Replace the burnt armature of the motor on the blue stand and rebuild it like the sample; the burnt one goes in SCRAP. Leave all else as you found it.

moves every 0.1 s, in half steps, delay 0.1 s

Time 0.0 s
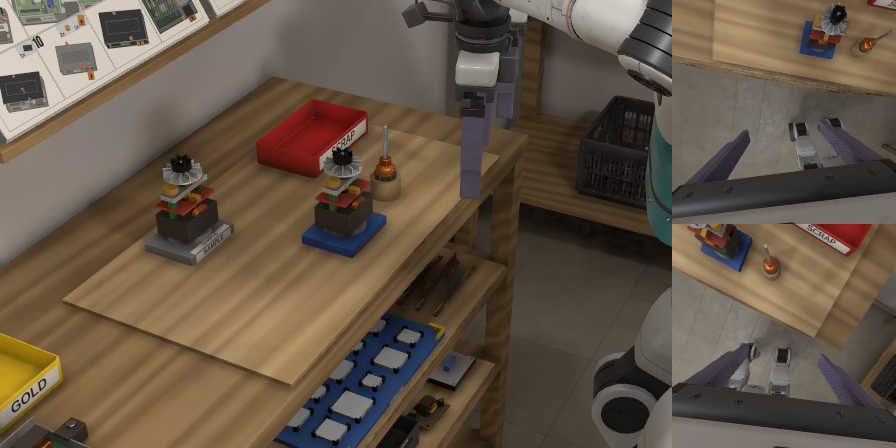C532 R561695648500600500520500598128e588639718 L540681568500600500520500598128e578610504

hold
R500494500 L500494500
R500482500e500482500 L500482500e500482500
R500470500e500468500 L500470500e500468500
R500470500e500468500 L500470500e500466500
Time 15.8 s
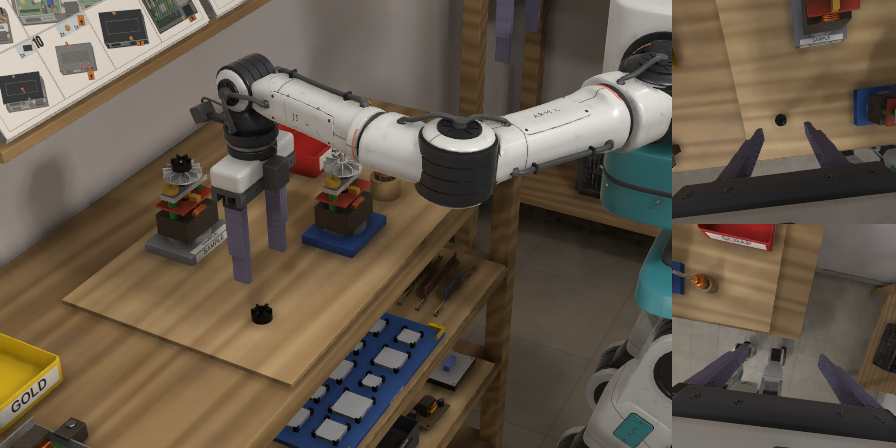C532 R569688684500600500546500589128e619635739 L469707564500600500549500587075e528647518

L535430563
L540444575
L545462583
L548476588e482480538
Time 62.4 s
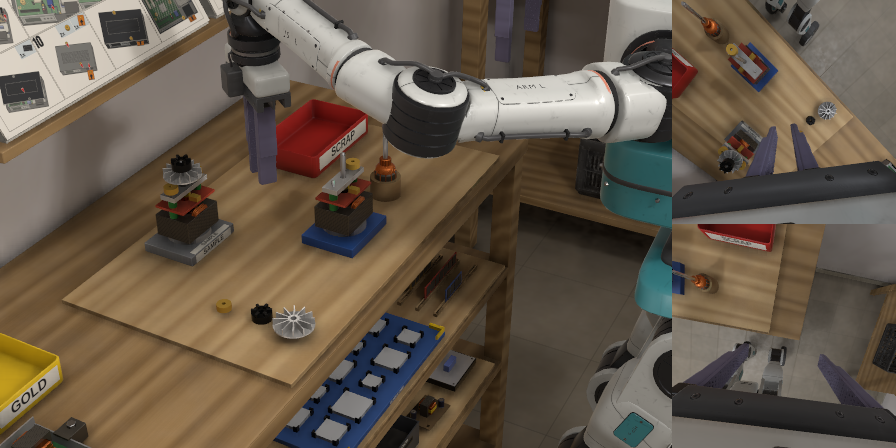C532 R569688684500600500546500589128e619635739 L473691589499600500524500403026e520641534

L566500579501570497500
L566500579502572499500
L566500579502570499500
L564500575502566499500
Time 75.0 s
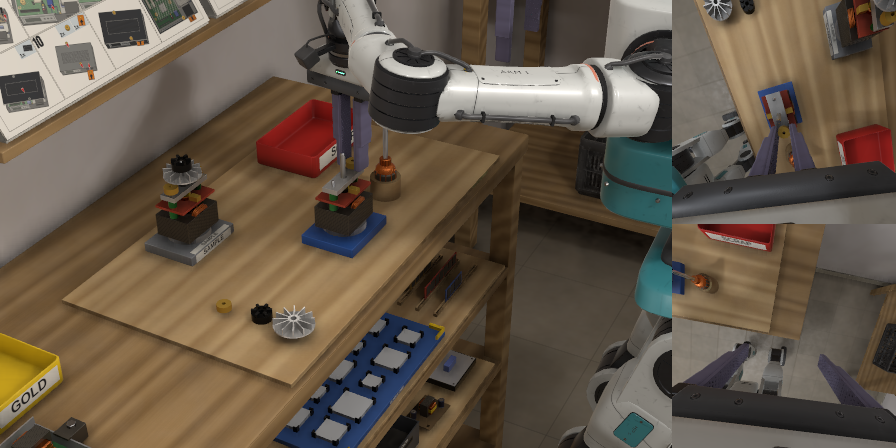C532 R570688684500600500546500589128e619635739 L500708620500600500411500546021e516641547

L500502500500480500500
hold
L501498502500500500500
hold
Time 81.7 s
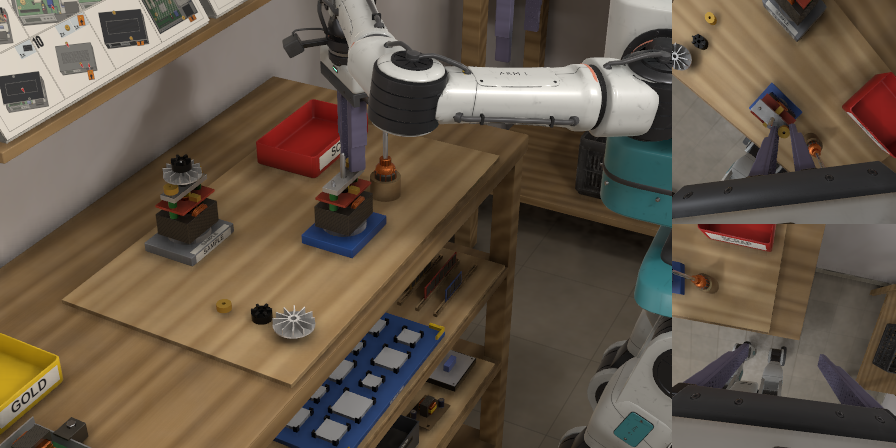C532 R570688684500600500546500589128e619635739 L500708620500600500444500583021e516642547

L500502500500398500510
L500502500500436500505
hold
hold
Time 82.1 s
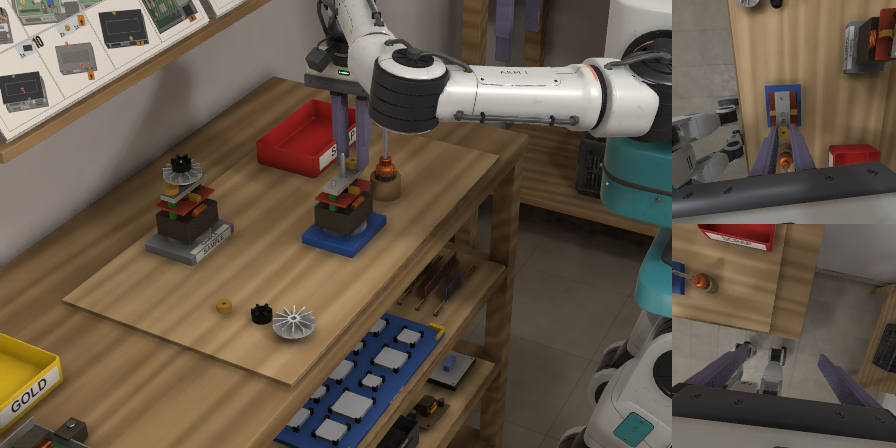C532 R570688684500600500546500589128e619635739 L500708620500600500407500537022e516642547

L500500500500508500500
L500498500500546500500e502492499
L500498500500588500500
L498498501500606500500
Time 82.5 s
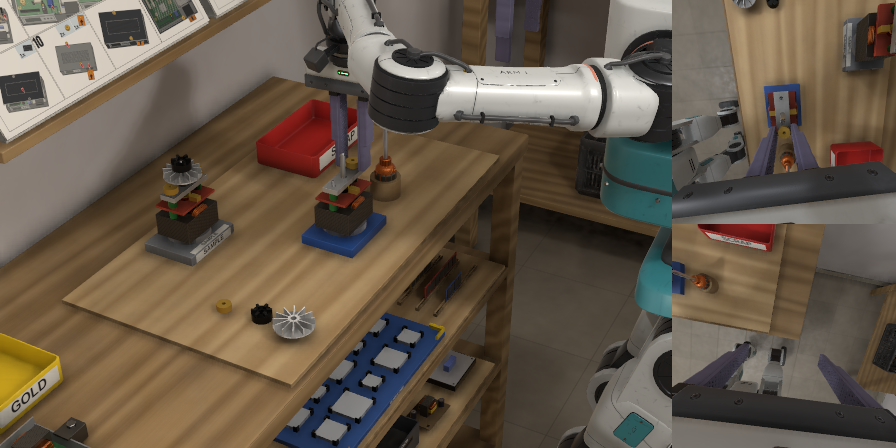C532 R570688684500600500546500589128e619635739 L500708620500600500419500559026e516641547

L500500500500608500500
L500500500500608500500e499506498
L500500500500610500500
L500500500500610500500e500502500
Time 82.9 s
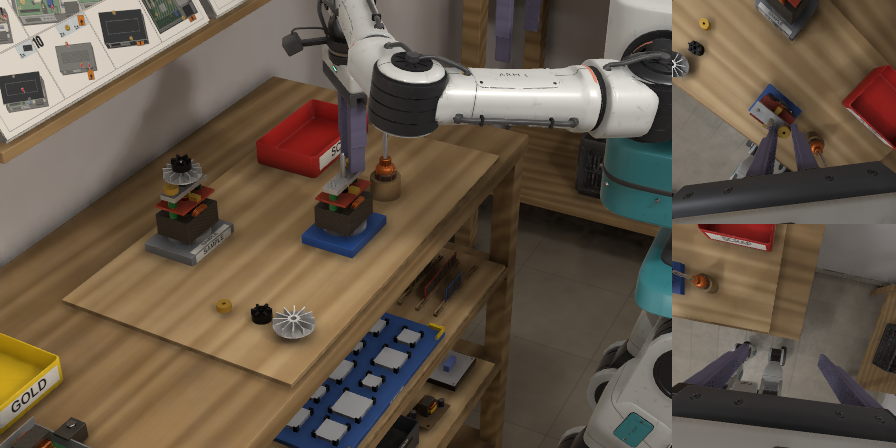C532 R569688684500600500546500589128e619635739 L500707620500600500489500599026e516643547

L500500500500608500500
L500500500500608500500
L500500500500610500500e500500500
L500500500500610500500
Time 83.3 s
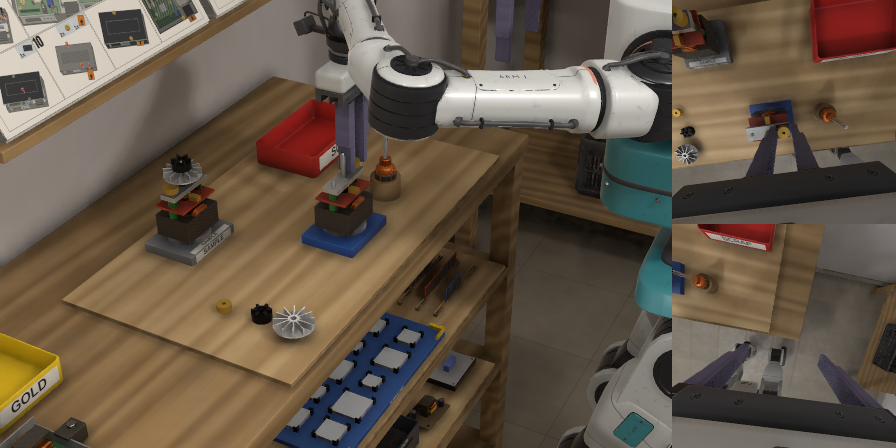C532 R570688684500600500546500589128e619635739 L500708620500600500566500575026e516644547

L500500500500608500500
L500500500500608500500
L500500500500610500500e500500500
L500500500500610500500
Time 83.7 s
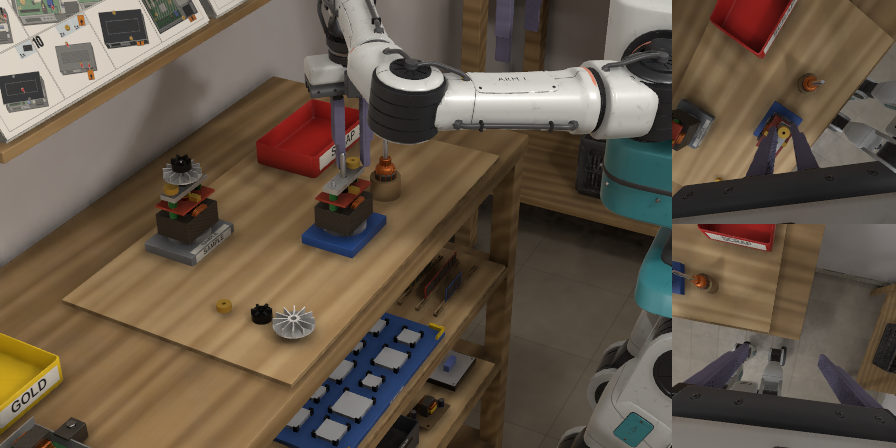C532 R569688684500600500546500589128e619635739 L500708620500600500600500501026e516645547

L500500500500608500500
L500500500500608500500
L500500500500610500500e500500500
L500500500500610500500
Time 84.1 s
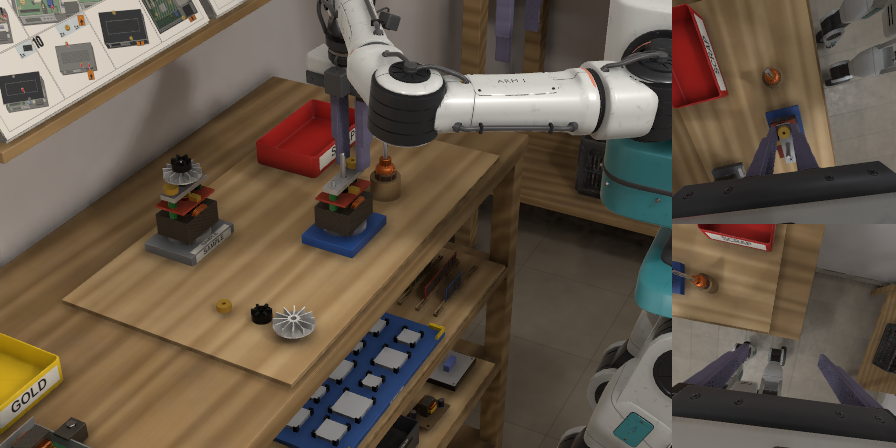C532 R569688684500600500546500589128e619635739 L500708620500600500568500426026e516646547

L500500500501608502500
L500500500501608502500
L500500500500608500500e500500500
L500500500500610500500
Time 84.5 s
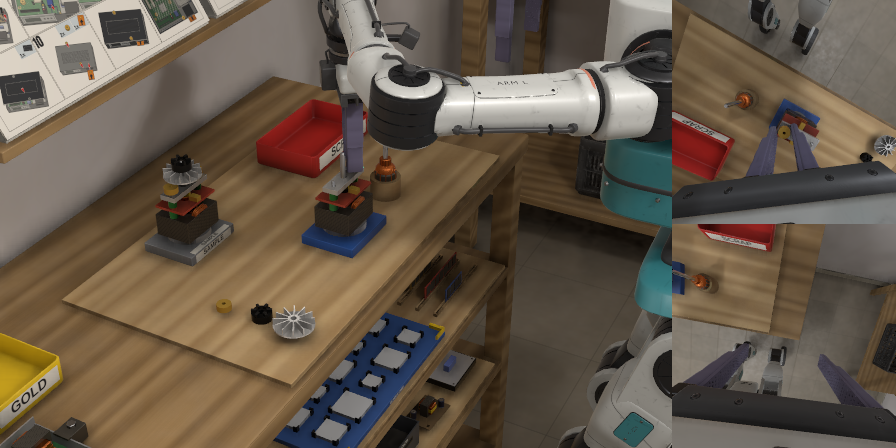C532 R569688684500600500546500589128e619635739 L500708620500600500491500400026e516647547

L498500501500610500500
L500502500500608500500e500500500
L500500500500600500500
L500498500500562500500
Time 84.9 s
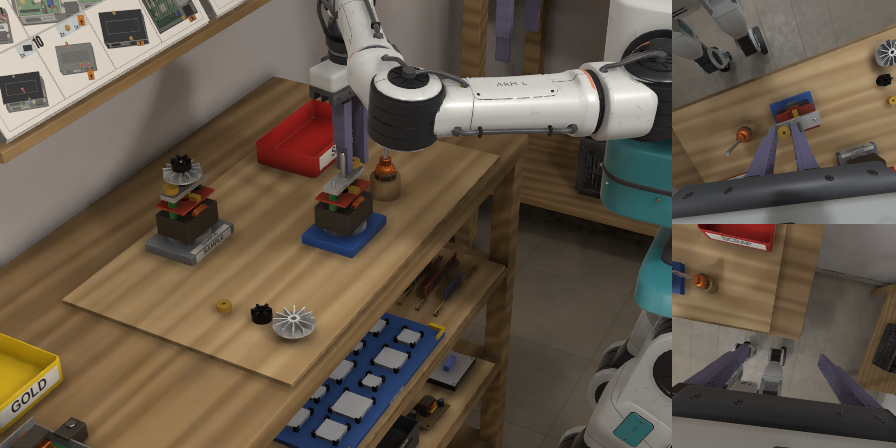C532 R569688684500600500546500589128e619635739 L500708620500600500421500439026e516647547

L500500500500522500500
hold
L500500500500500500484
hold
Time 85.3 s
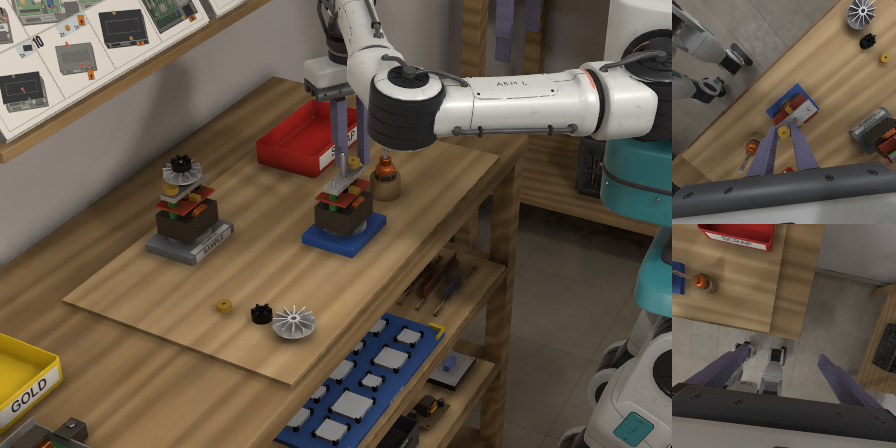C532 R570688684500600500546500589128e619635739 L500708620500600500411500455026e516647547

hold
hold
hold
hold
L500500500500454500500
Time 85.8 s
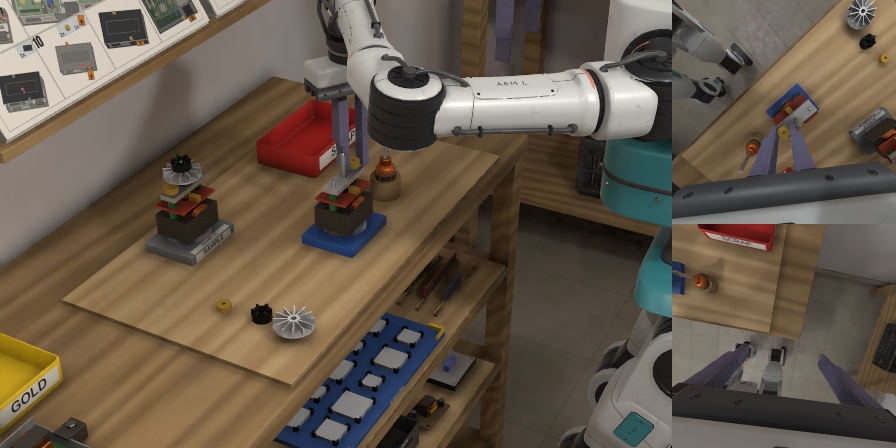C532 R570688684500600500546500589128e619635739 L500708620500600500411500455021e516647547

L500500500500406500500
L500500500500392500500e500496500
L500500500500392500500
L500500500500392500500e502490499
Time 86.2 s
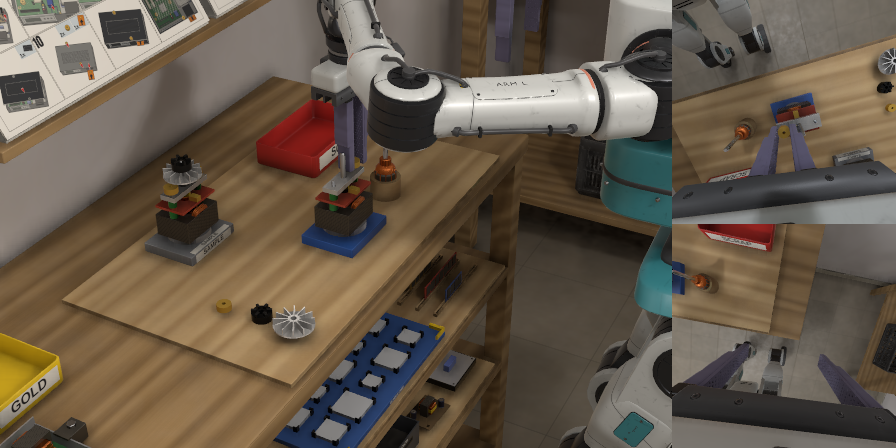C532 R569688684500600500546500589128e619634739 L500708620500600500457500410021e516647547

L500500500500390500500
L500500500500390500500
L500500500500392500500
L501500502500392500500
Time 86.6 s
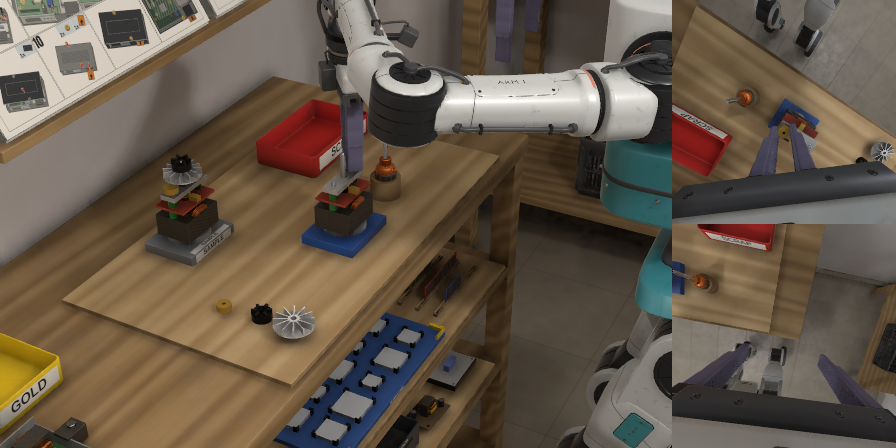C532 R569688684500600500546500589128e619635739 L500708620500600500538500408021e516646547

L501500502500390500500e500494500
L501500502500390500500
L500500500500392500500
L500500500500392500500e502490499
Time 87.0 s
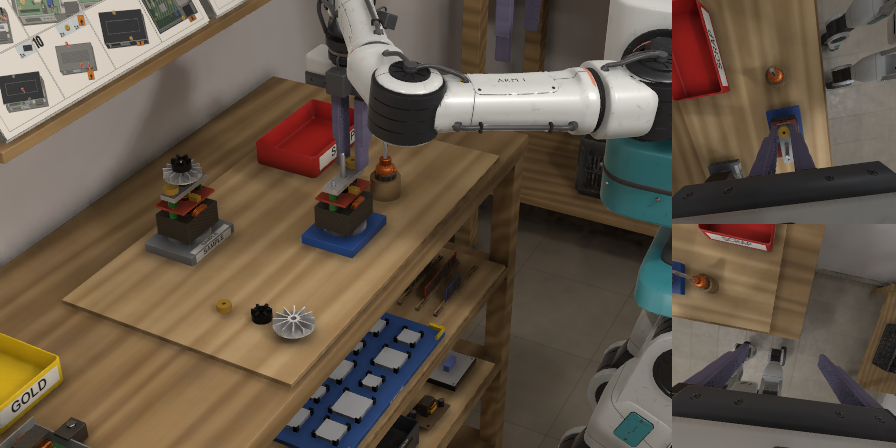C532 R569688684500600500546500589128e619635739 L500707620500600500594500466021e516646547

L501500502500390500500
L501500502500390500500
L501500502500392500500
L500500500500392500500e500496500
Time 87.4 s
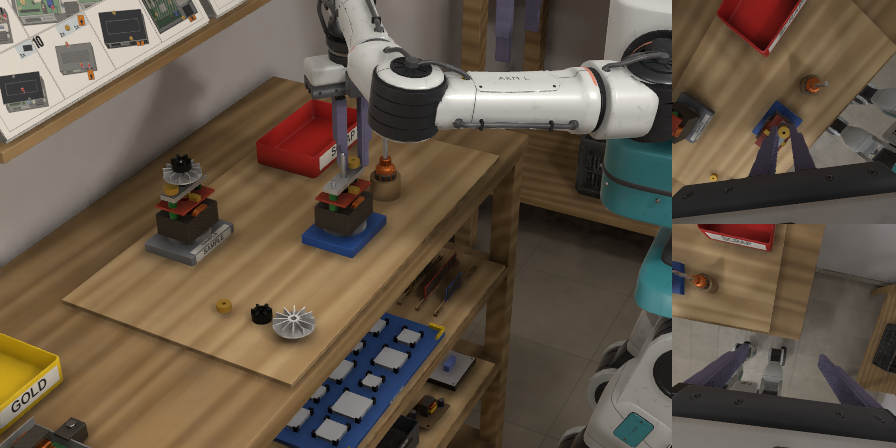C532 R569688684500600500546500589128e619635739 L500707620500600500588500547021e516644547

L500500500500390500500
L500502500500390500500e501490502
L500502500500392500500
L500502500500392500500
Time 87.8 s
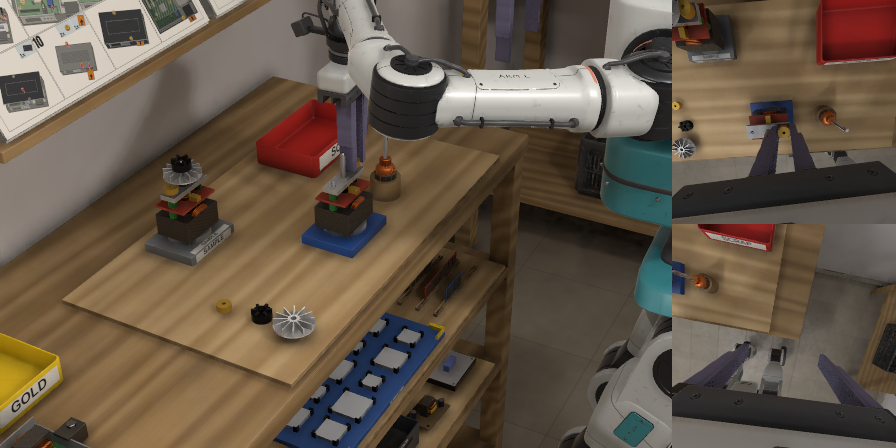C532 R570688684500600500546500589128e619635739 L500707620500600500524500597021e516643547

L500502500500390500500
L500502500500390500500e500496500
L500502500500390500500
L500502500500392500500e501492502
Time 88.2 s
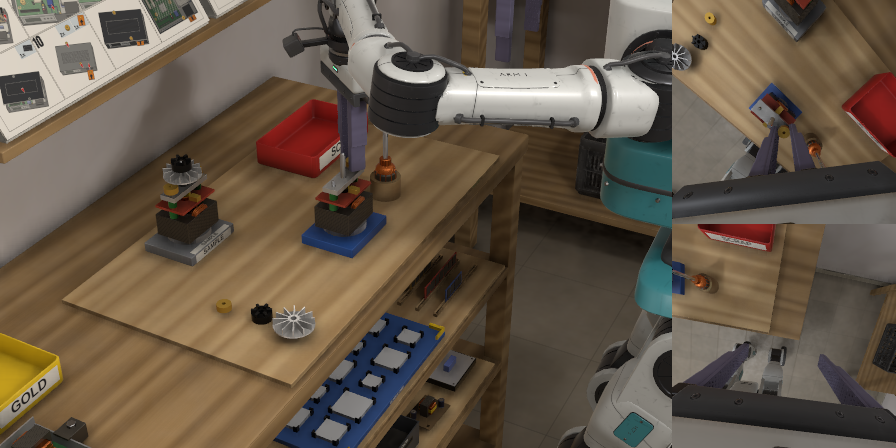C532 R570688684500600500546500589128e619635739 L500707620500600500444500583021e516642547

L500502500500400500510
L500502500500438500505
L500502500500478500500
hold
